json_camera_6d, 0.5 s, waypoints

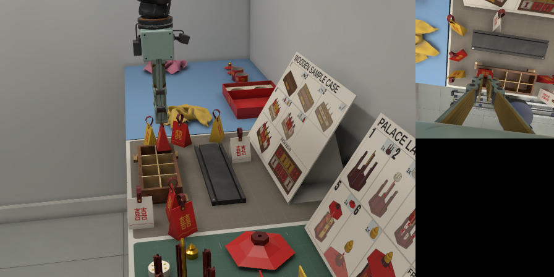R -128 -67 1436, 2 92 40, 15 39 -91, 10. Camera 651, -3 -92 -40
{"arm": {"position": [-0.128, -0.067, 1.436], "rotation": [0.988, -0.080, 0.130, 0.151, 0.388, -0.909], "gripper": 0.010}}

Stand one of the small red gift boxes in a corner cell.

{"arm": {"position": [-0.128, -0.060, 1.439], "rotation": [0.988, -0.080, 0.130, 0.151, 0.393, -0.907], "gripper": 0.009}}
